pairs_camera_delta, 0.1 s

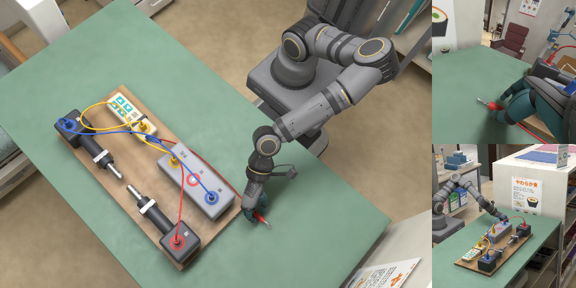R 115 188 974, 31 65 70, -71 65 -28, 15, tips 13 20 104, 13 59 105, 6 36 62. Base. Camera 996, 1 -39 -92

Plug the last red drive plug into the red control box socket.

position x=+0 y=+2 z=+6 grip=+1 thumb thumb_x=+0 thumb_y=-1 thumb_z=+0 index index_x=+0 index_y=+0 index_z=+0 middle middle_x=+0 middle_y=+0 middle_z=+0 | base forward=+0 left=+0 turn_left=+0.0
